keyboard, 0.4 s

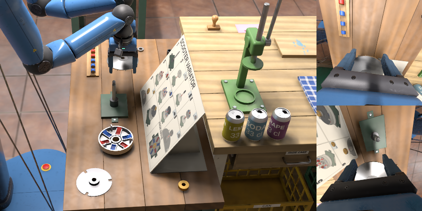R -72 1027 1353, 0 100 0, -100 0 -6, 75. L -79 1026 1473, 0 100 1, 100 0 7, 75. Base. Camera 1169, 4 66 75, 100 -6 0

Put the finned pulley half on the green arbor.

R> a17 r14 s77 x1 L> a18 r14 s77 x1
